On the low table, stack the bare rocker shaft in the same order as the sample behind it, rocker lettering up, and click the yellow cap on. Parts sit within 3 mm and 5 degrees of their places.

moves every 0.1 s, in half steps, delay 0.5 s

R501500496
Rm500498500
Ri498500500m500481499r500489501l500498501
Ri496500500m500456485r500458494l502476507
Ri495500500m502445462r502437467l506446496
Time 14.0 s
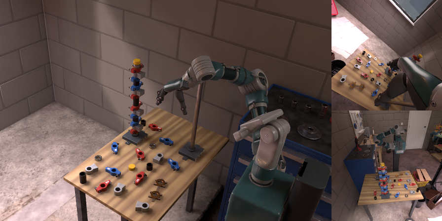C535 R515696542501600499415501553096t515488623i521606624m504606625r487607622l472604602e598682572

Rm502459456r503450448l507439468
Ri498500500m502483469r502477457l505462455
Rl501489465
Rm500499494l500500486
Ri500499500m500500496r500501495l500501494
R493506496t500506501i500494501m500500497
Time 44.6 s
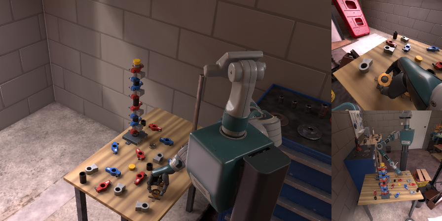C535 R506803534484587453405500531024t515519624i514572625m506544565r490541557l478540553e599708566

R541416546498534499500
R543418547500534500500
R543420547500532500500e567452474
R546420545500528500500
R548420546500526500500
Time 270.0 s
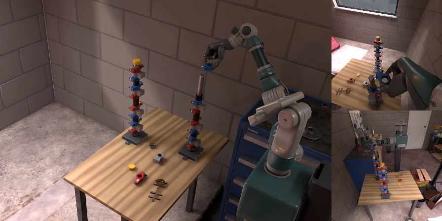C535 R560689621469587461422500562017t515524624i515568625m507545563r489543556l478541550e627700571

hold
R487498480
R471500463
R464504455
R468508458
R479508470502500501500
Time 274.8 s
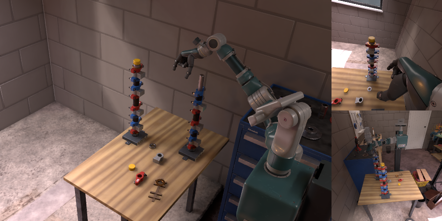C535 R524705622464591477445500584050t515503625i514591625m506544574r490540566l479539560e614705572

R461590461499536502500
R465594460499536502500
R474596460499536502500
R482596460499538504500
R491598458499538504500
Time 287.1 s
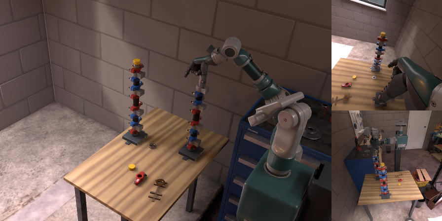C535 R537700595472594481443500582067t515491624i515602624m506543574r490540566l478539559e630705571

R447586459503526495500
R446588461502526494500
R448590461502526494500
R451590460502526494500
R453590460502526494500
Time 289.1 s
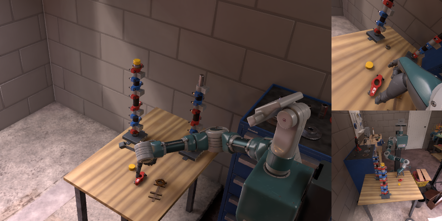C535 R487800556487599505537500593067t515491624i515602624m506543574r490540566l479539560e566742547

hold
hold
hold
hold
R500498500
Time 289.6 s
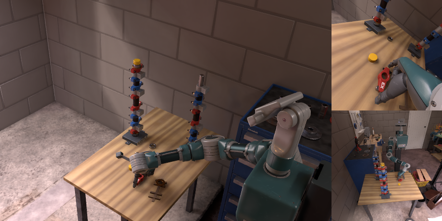C535 R487807556488599505541500591067t515491624i515602624m506543574r490540566l479539560e564746542

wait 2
R501498498
hold
Rt500504500i501494501
R498500499t500509500i501488501
R495500503502498501500t500512500i500486501
R498500501t500512500i500489500
Rt500501500i500499500
Rt500510501i500491501m500500498r500500498l500500498
R501498498t500519501i501481500m500500497r500500497
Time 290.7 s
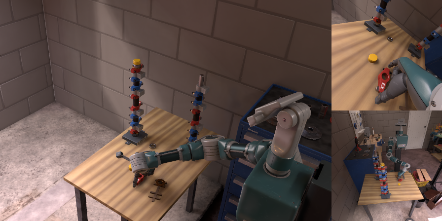C535 R487807556488599505541500591059t515496624i515596625m506543574r490540566l479539560e564746542

Rt500523501i501477500m500500497l501500497
Rt501524499i502475498m500500497r500500497
Rt501525499m500500497r500500497l501501497
R501496498m500500497
R501484498500496500500m500500497r500500497l500500498
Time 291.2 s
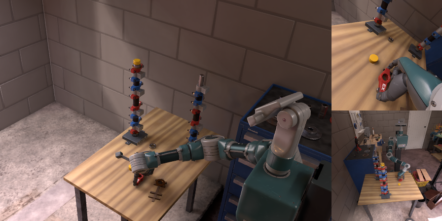C535 R486808557487599506540500592050t515502625i515590626m506543572r490540564l479539558e563746542

R501468498500490500500m500500497l500500498
R503462497500480500500m500500497r500501497l500500498
R503464497500472500500
R503472497500468500500m500501498r500501498l500501498
R502480494500466500500e523484529
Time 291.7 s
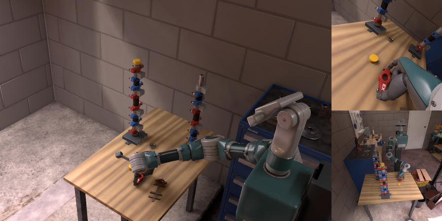C535 R486806557487599505538500592050t515502625i516590626m506543567r490540560l479540554e564745543

R500486494500464500500
R500490494500464500500m500501499r500501499l500501499
R502492494500464500500
R503494495502466501500
R503496495502466501500t502525499r500502499
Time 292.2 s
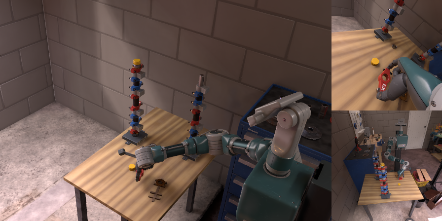C535 R487799556486599502515500599050t515502625i516590626m506544564r490541557l478541551e570742550

R502498494500464500500
R502498494500464500500e528488520
R502500494499464502500
R502500492499464502500
R502504492500464500500
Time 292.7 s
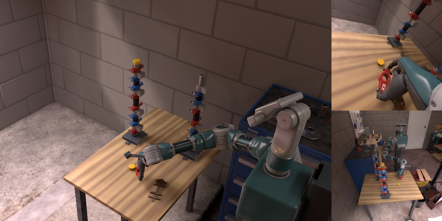C535 R487797555487599498482499598051t515502625i516589626m506545563r490542556l478542551e577740556

R500510494500466500500
R500516494500466500500
R502524494500468500500e517498507
R501532496499474502500e512500503
R501534496499482502500
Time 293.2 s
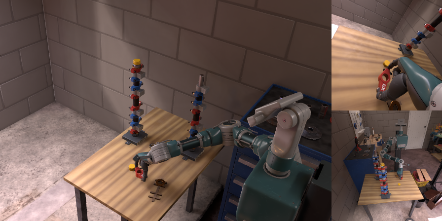C535 R487798554488599493448500585051t515502625i516589625m506545563r490543555l478542550e585738560

R501530498500490500500
R501518498
hold
hold
Rt501512500i500488500
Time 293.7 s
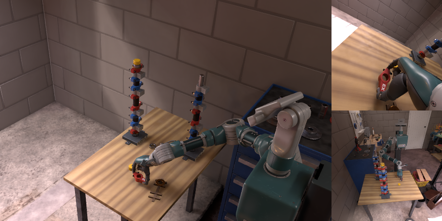C535 R487806553490599490429500570051t515502625i516589625m506545563r490543555l478542550e588738561

R501498498t500499500i500499500
Ri500501500
Rt500499500i500501500
Rt500499500i500502500
R501494496t500498500i500502500
R501482496500504500500t500493500i500508500m500499504r500498504l501498502
R501470498499508502500t500495500i500507500m500499506l501498505
R502468501497514503500t500498500i500504500m500500506r500498507l500499504
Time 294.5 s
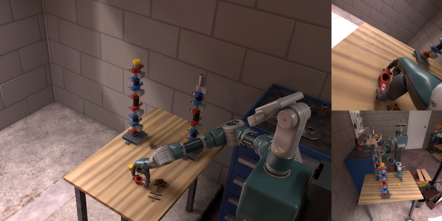C535 R487808553490599490429500570054t516499624i515591625m506545563r490543555l478542550e588739561

R502470499494520507500m500500506r500500504l500499506
R502478499493526511500m500500505r500500504
R502488499490528514500m500499504l501500504
R502492499490526516500r500500502
R502490499489524518500e513510499
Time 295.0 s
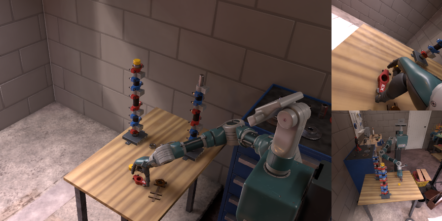C535 R487804553489599490432500573064t515493625i515600625m506544567r490542559l479540554e589738562

R500484500490524520500r500499501e514508502
R499480502490524522500
R499476502490524520500r500499501
R501474504493524519500
R501476502496522514500
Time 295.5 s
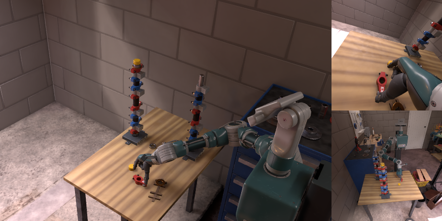C535 R487799553475596486450500587062t515494625i515599625m506543574r490541564l479539559e592741561

R504484501497518510500
R502492499499510504500
hold
R499498498
hold
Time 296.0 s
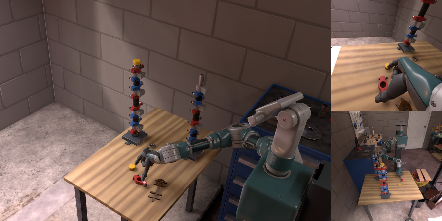C535 R486793554455588486471500596062t515494625i515599625m506543574r490540566l479539560e595743561

hold
hold
R501498496500508500500t500505500i500494500
R501500496500518500500t500511500i500488500
R502502494500526500500t500511500i500489500
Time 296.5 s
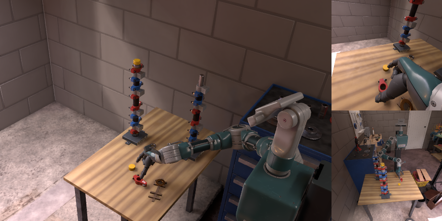C535 R486792555452587488477500597062t515494625i515599625m506543574r490540566l479539560e595744561

R502504494502532501500t499510500i499489500e471512484
R502506492500534500500t499509500i499495500
R502508492500534500500t500503500i500496500
R502512492501534498500t500502500i500497500
R500514492501536498500t500498500i501500500
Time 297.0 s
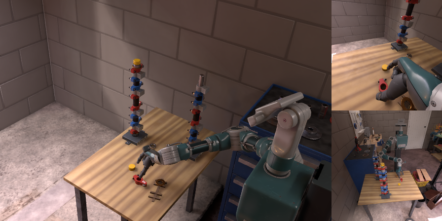C535 R486792554450587494488500599047t516504625i515589626m506543574r490540566l479539560e592746559

R498518491500534500500t500505500i501494500r500500499l500500499
R498524491502532501500t500500499i500499500r499500500l500499500
R498536493502526501500t500502500i500497500e469516469
R498546493500520500500i500502500r500500501e476514473
R499542496500512500500t500501500
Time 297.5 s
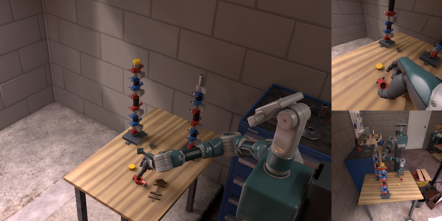C535 R487795554452587511523500597038t515510625i515582626m506543574r490540566l479539560e583751552

R501532498
R501516498500502500500
R502506499
hold
hold
